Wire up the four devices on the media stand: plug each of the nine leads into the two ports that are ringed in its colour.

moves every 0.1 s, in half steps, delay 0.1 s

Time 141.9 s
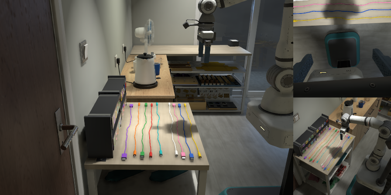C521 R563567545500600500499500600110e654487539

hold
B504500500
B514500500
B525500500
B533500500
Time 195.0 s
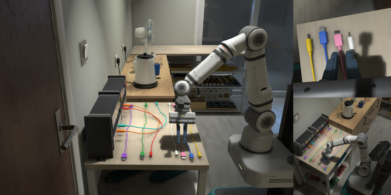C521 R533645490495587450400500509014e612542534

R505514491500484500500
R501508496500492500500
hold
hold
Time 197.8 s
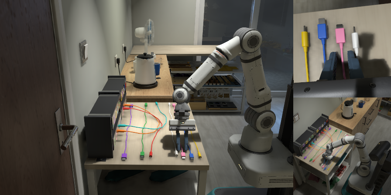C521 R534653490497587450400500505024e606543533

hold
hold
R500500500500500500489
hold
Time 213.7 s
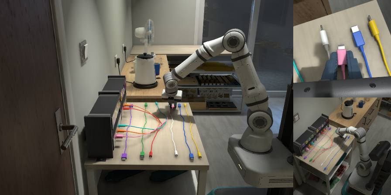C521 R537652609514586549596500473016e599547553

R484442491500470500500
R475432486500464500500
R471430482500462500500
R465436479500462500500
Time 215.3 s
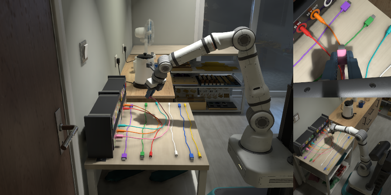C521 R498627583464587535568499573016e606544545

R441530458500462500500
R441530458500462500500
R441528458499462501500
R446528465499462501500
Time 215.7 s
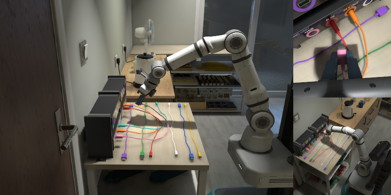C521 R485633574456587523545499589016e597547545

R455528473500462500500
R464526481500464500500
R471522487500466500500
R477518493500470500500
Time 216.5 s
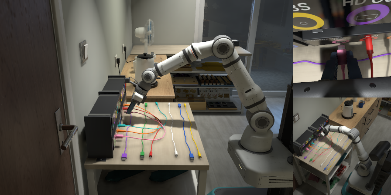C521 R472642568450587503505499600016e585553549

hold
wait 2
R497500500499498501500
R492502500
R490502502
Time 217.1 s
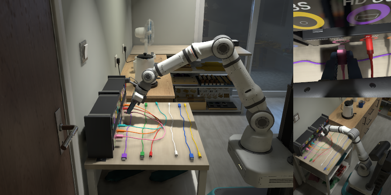C521 R472642568450586502504500600016e585553549

R490500499
R492498500501500501500
R492500500
R486502501
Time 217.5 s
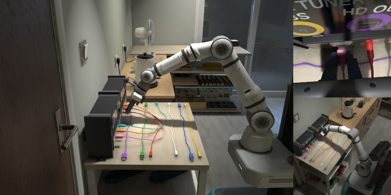C521 R470642568449586502504500600016e583554549

R484502499
R483502501
R480502501
R477502501
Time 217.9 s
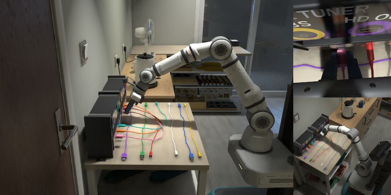C521 R469642568450587502504499600016e582555549

R479502502
R483502501
hold
R489502501
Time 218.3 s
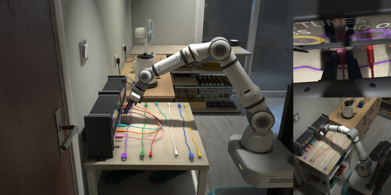C521 R468642568450587502504500600016e581556549

R492502500
R497502500
R500502500
hold
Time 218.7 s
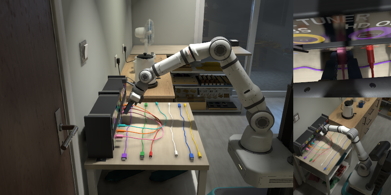C521 R468642568449586502504499600016e582555549

hold
R500502500500500500510
R500502500500500500509
hold
R500500500
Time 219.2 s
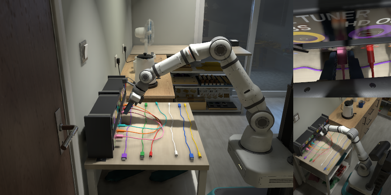C521 R468642568449586503504499600024e582555549

hold
hold
R504492501500498500500
R510480501500494500500
R524472489500486500500
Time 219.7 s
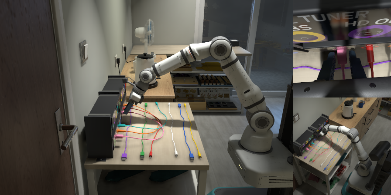C521 R469641568449586502503499600025e583555549

R539470468499476499500
R553478448499470499500
R559492432500466500500
R564504420500464500500
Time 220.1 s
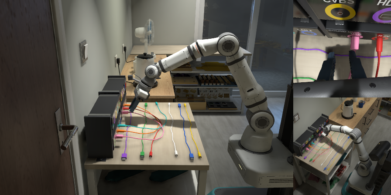C521 R478636560450586492485500599025e590550548

R565508419500462500500
R565508419499462499500
R565508419500462497500
R565506419501464499500
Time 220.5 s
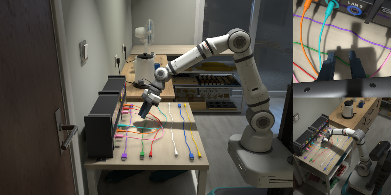C521 R491638542454586479458500591025e600546544

R565506419500464500500
R565506419499464499500
R565506419499462499500
R567506420499462499500
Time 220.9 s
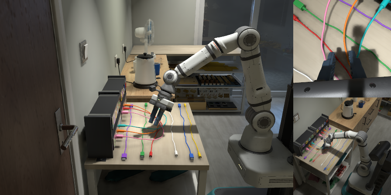C521 R505639524461586468435499576025e608543540

R568506421499464499500
R567506423499464499500
R567506423501462499500
R567504423500462500500
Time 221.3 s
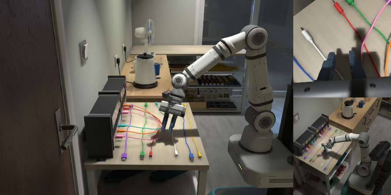C521 R519641507472586458417499556025e614541537

R570504423499464499500
R568506424499464499500
R566506424500464500500
R556512435500464500500
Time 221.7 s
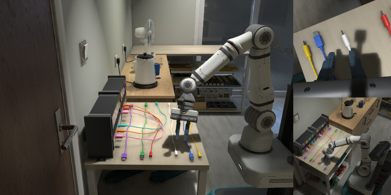C521 R534642490484587453405499531025e619540535

R538518448499466499500
R521524465499472499500
R510524477500478500500
R504516487500486500500
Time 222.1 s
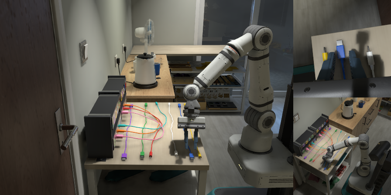C521 R541646480495587450400499509025e617541532

R500508494
hold
hold
hold
R501506496
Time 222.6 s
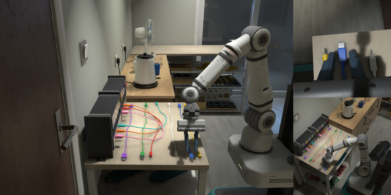C521 R541648479497587450400499504025e614541531

R501514493501500499500
R500520494
R500518497
R501514499
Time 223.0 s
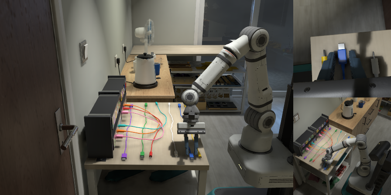C521 R541651477498587451400500504025e612542530

R500510500
R499506501
hold
R500500500
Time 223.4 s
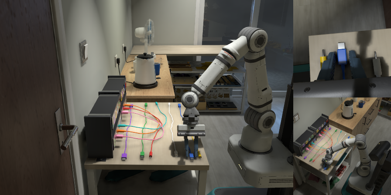C521 R541653477498587450400500504025e610542530

R500500500500500500475
hold
hold
hold
R500496500
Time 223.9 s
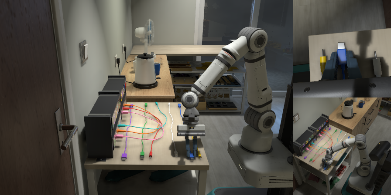C521 R541653477498587450400500504015e610543529

R500484500500506500500
R496466502500514500500
R489442512500524500500
R480420522500532500500
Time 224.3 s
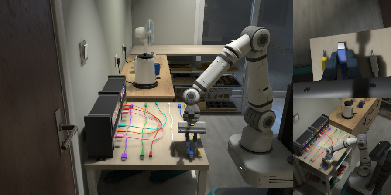C521 R541648478495587451401500511015e613542530

R475408531500534500500
R468406536500534500500
R461410543500536500500
R456418552500536500500
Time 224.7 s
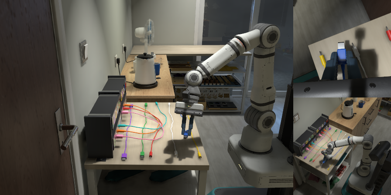C521 R535628485482587454407500536015e625539535

R448432564500536500500
R441446571500536500500
R436460577501536501500
R432474579501536501500
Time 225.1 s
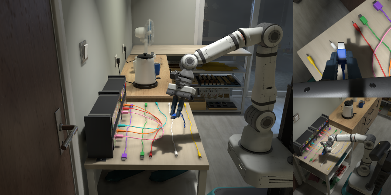C521 R524615499471587460420501560015e630539537

R429492576501538501500
R427508572501538501500
R426526568501536501500
R423540565499536501500
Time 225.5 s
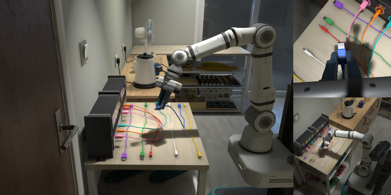C521 R509614516461587470439500579015e623540538

R424550561500536503500
R426554558501536501500
R426558555501536501500
R428562553501536501500
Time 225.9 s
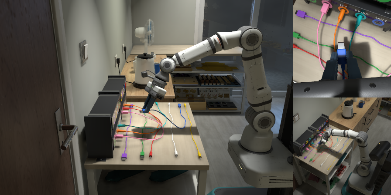C521 R492624529454587481462500593015e609542539

R430560550501536501500
R436556544500534500500
R446548532500532500500
R458538519501530501500
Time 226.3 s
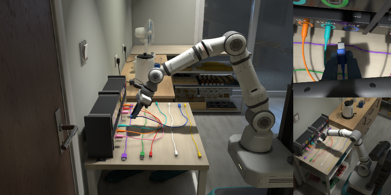C521 R478637540451587493488500599015e594548540

R471526511501524501500
R481518507501518501500
R490508502
hold
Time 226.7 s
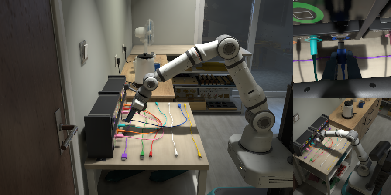C521 R472642543450587503504499600015e586552539

hold
hold
R499500501
R494500503497500500500
R490502502
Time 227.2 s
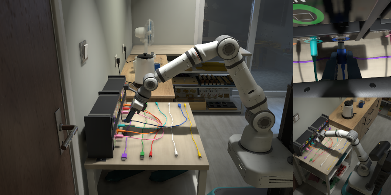C521 R472642543450586502504499600015e586552539

R492500500
R492500500
R490498499
R489500501
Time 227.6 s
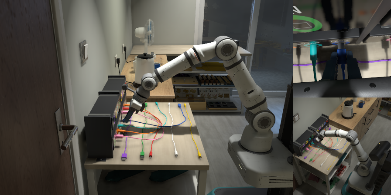C521 R470642543450587501504501600015e584553539

R486500501
R486500501
R483500501
R483500501
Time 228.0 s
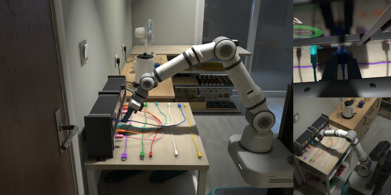C521 R469642543451587501504501600015e583554539

R480500501
R477502501
R475502501
R475502501
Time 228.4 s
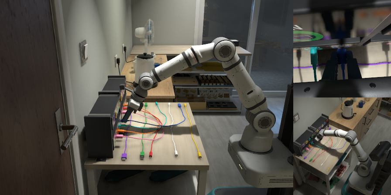C521 R468642543452588501504501600015e582555539

hold
R483502501
R489502501
R493502502
R497500500
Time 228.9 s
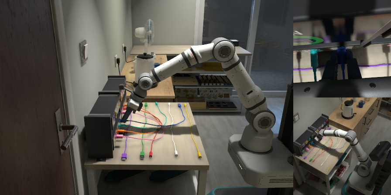C521 R467642543451587501504501600015e582555539

R499500501
hold
hold
R499500501500498503510
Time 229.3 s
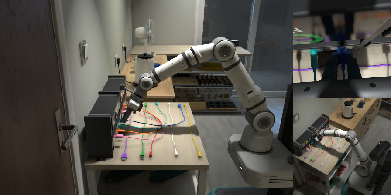C521 R467642543450587501504501600015e582555539

R499500501500498503508
hold
R501500499500500500500
R504492498
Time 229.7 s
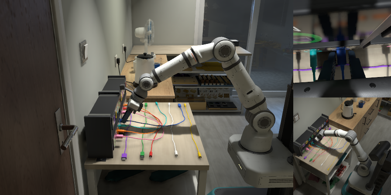C521 R467643543449586501503501600023e582554540

R510480498
R519470515
R530468541500500503500
R536474570
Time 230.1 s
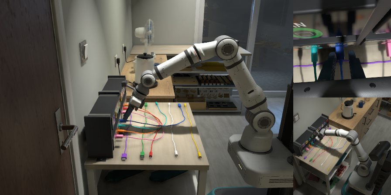C521 R470638545449586501503501600023e585553540

R537486590
R534498603500502503477
R531502606
R527500608
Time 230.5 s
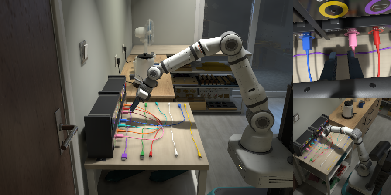C521 R478636565447585501504501600015e592549546

R518502608501500501500
R506504610500500503500
R493504609500500503500
R480506606502502504500
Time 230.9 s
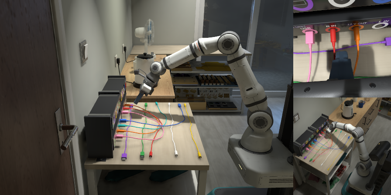C521 R481636588446584501504501600000e593550554

R470510602
R470522586
R479538559500500503500
R490542529502500504500
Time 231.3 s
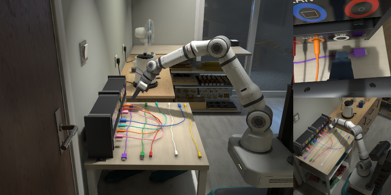C521 R476640608444583502504500600000e586556565

R498536511
R499524501
R500512500
hold
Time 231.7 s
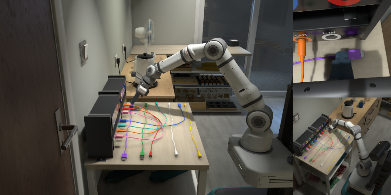C521 R475647611443582503504500600000e582559568

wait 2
R499500499
R494504497
R491506498
R491508498
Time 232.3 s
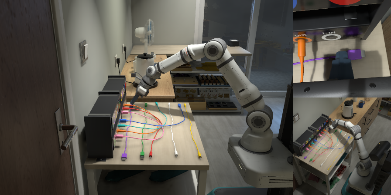C521 R475647611443582503504500600000e582560568

R493506499
R492508500
R490508499
R491506498
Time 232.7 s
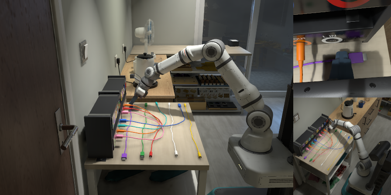C521 R473649610443582503504500600000e580561568

R493506499
R494508500
R492510500
R493508499
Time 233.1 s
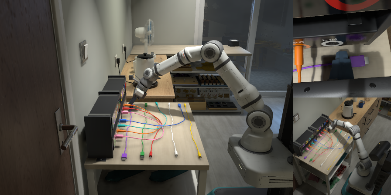C521 R471651610443582503504500600000e579563568

R494508500
R494508500
R493508502
R493508502
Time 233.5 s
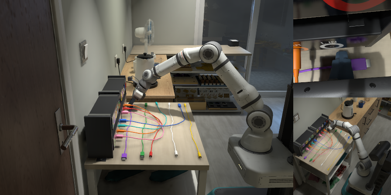C521 R470653610443582503504500600000e577564569

R494506500
R500500500
hold
hold
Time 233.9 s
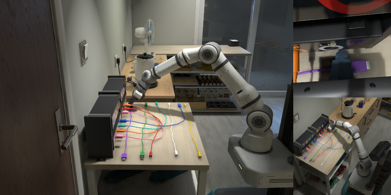C521 R469653610443582503504500600000e576564569

hold
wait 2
R514500499499500501500
R525500499
R533500500
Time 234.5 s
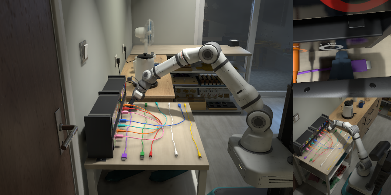C521 R470653610443582502504500600000e577564569

R530500500500498500500
R525502499
R520500499
R514494499
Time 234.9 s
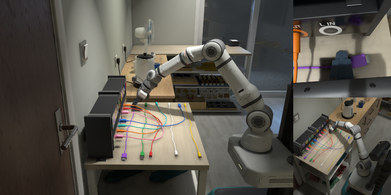C521 R476653610442581502503500600000e581561569

R511488499
R506478500
R500474500
R497476500
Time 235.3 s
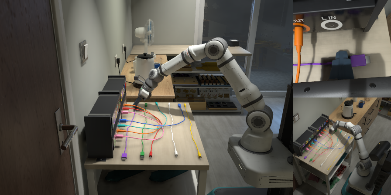C521 R478650610442582502503500600000e584559568

R497482500
R499490501
hold
hold
